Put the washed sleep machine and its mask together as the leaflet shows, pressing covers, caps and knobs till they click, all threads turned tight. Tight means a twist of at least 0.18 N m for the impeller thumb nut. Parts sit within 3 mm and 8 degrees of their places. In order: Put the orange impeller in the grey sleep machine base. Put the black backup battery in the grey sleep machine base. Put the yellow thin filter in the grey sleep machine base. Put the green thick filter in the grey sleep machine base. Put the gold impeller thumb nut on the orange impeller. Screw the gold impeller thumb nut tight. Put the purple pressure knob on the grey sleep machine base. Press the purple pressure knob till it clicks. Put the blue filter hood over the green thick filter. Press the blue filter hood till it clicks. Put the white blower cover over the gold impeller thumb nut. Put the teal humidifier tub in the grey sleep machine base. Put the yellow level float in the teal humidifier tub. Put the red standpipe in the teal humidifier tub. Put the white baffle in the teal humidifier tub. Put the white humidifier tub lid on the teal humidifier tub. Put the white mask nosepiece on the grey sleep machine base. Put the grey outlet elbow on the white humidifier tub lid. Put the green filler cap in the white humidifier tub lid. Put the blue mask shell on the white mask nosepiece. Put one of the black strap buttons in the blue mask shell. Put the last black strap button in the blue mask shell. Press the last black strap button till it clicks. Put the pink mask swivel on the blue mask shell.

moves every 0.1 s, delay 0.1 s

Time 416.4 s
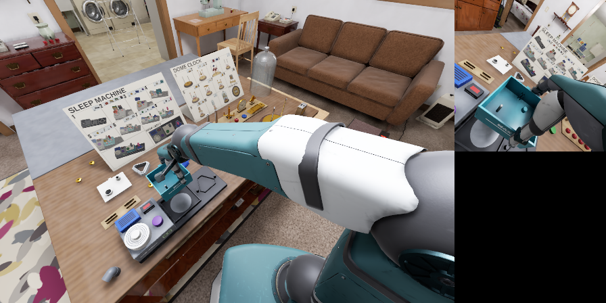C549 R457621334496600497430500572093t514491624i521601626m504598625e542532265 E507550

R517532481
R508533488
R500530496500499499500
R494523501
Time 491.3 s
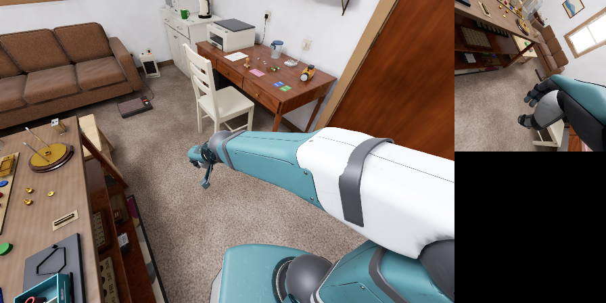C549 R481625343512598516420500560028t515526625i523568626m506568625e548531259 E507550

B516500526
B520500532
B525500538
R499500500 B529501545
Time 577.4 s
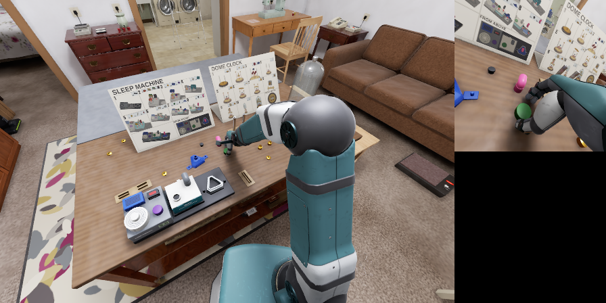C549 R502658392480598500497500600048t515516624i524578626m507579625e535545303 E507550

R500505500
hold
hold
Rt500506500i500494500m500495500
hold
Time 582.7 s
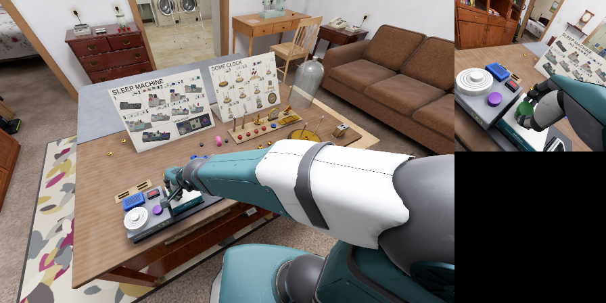C549 R457634323484598488440500580028t516524624i524567626m506567625e542532264 E507550

hold
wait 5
R499503500501499500500
R499505500503497500500
R499508499504496500500
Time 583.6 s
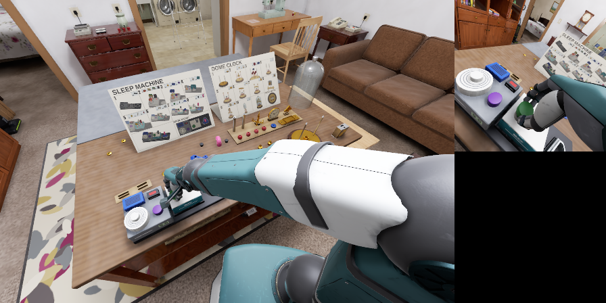C549 R457635323484598489439499580028t515524624i524567626m506567625e541532264 E507550

R499510499503496500500
R499509500502498500500
R499508500501499500500
R500506500501499500500
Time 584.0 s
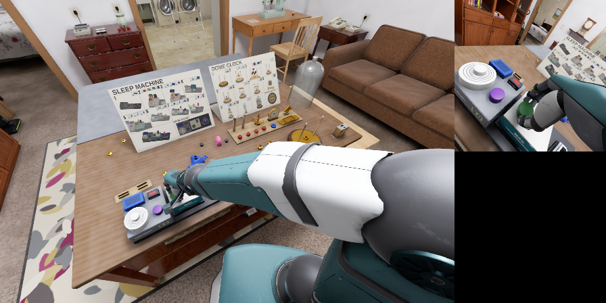C549 R456638323484598492436496576028t515523624i524567626m506567625e540532266 E507550

R500506500
hold
hold
hold
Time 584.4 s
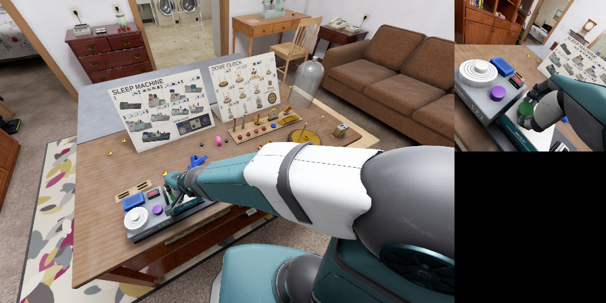C549 R456640323485599493435496576028t515523624i524566626m506566625e538532267 E507550

hold
hold
hold
R500501500
R500502500
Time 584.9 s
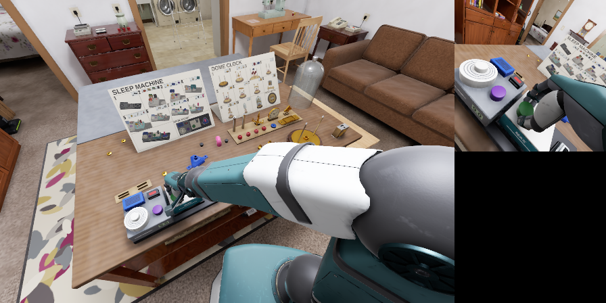C549 R456640323484599493435495576028t515523624i524566626m506566625e538532267 E507550

R500503500
R500503500
R500504500
hold
R500504500m501495499
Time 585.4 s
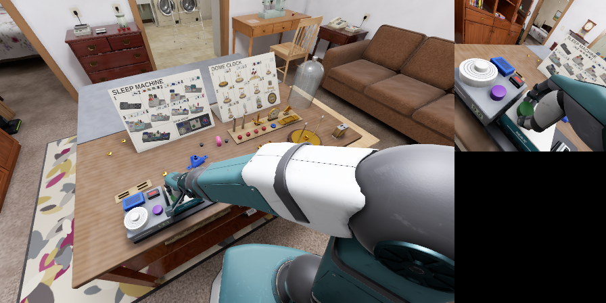C549 R456641323484598493435495576028t515523624i524566625m506566625e538532267 E507550

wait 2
Rt501508498i499495499m500497499
Rt499500500i500499500m499500500
Rt500498500i500502500m499502500
Rt500496500i500504500m500504500
Rt500492500i500511500m500509500
Rt500491500m500508500
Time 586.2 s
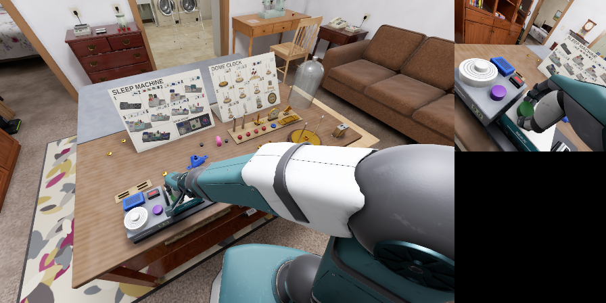C549 R456641323484599493435495576032t515522624i524568626m506569625e538532267 E507550

Rt500491501i500506500
Rt501491501i499501500
Rt501491501
R501502499t501491501
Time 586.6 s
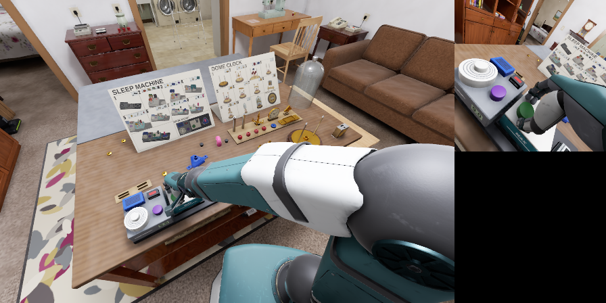C549 R456641323484599493435495576043t515518624i524578626m506576625e538532267 E507550

R501499499
R501494499t500492501
R501489500t500499500
R501488500t500505500
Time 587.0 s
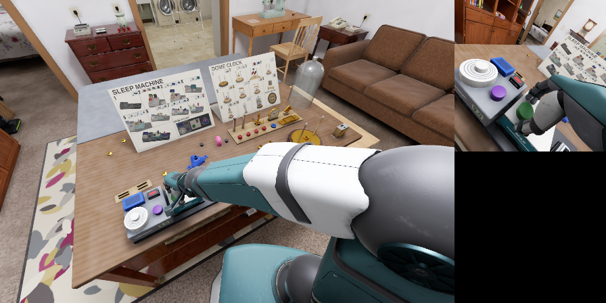C549 R456640323485599493435496576052t516510625i523577626m506577625e539532266 E507550

R501493500t500507499
R500497500
hold
hold
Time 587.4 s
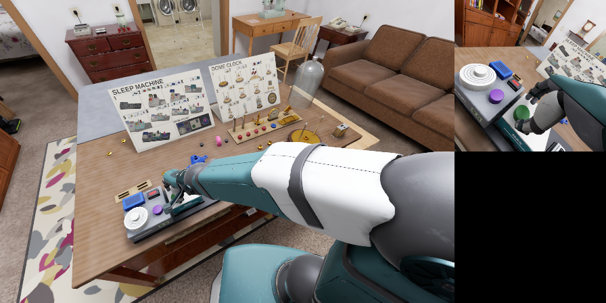C549 R456636323484599493435495576046t516516624i523577626m506577625e541532265 E507550

Rt499505500i500493499m500495500
Rt499511500i500487499m500489500
Rt500511500i500488500m500489500
Rt500510500i500489500m500488500
Rt500509500i500491500m500489500
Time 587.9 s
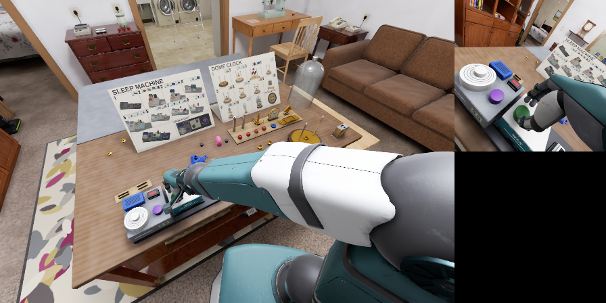C549 R456636323484599493435495576027t515525624i524566625m506567625e541532265 E507550

Rt500509500i500495500m500495500
Rt500503500i500496500m500496500
Rt500503500
Rt500502499i500498499m500498499
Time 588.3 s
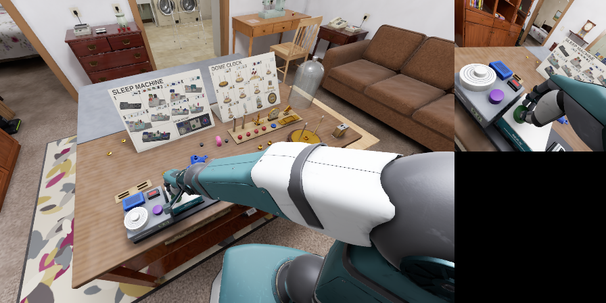C549 R456636323484599493435495576009t515534624i524558625m506558625e541532265 E507550

Rt501512496i499494498m500494497
R500499500t500503499i500498499m500498499
R499498500503496498500t501509497i499495498m500496498
R499497499506491495500t502514494i499493497m499493497
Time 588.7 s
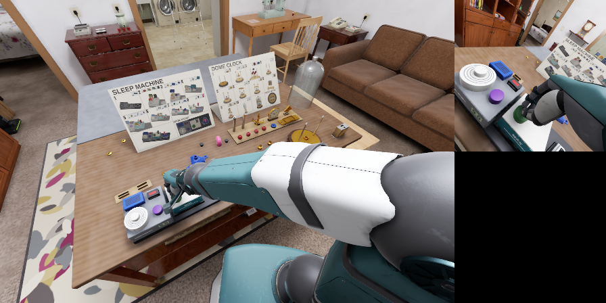C549 R456636323484599493435495576000t516541622i523553624m506554623e541532265 E507550

R499497498508487493500t502516493i498493497
R499498498508486493500t501510496i499495498m500496498
R499503499505490495500t499490504i501505502m501506503
R500507500502496497500t499491503
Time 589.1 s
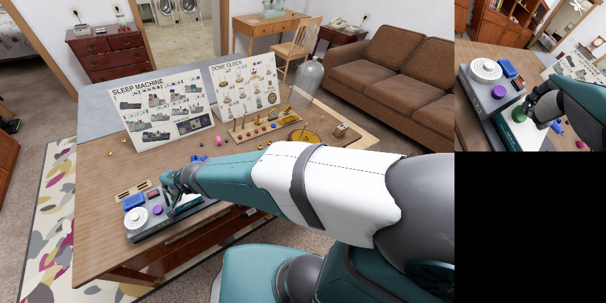C549 R456635323494600501422494563000t516545621i523553623m505551622e541532265 E507550

R500508500t499493503i501503502
R500508499
R500510499500500500500
R500512500t501498501
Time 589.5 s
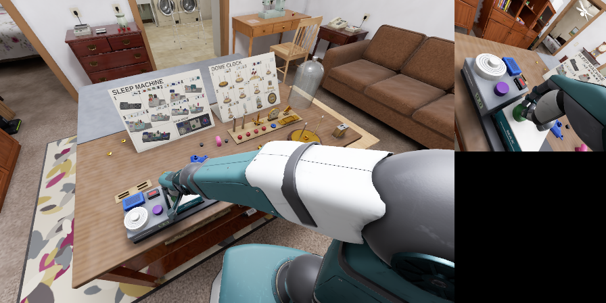C549 R456637323496600503420495560003t514539624i524557626m506556625e539532266 E507550

R500514500t501497501
R500515501i499500499
Rt502496502
hold
Rt503495502i500501500
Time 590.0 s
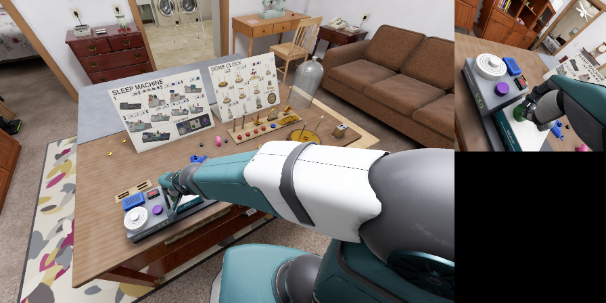C549 R455637323496600503420495560002t514539623i523556625m506556625e538532266 E507550

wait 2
R501513500t503494502
R501511500
R501505500
R502498499t504493502
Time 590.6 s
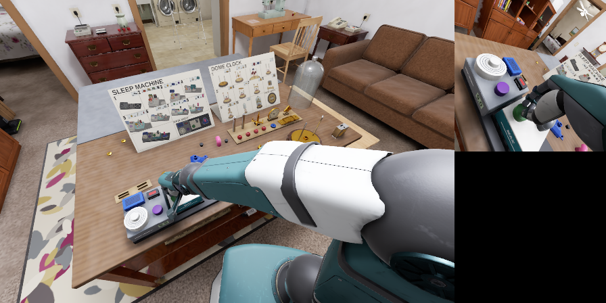C549 R456637323496600503420495560003t514539624i523557625m506556625e539532266 E507550

R502490499t504492502
R502482499
R501481500t498502499
R500486501t497504499
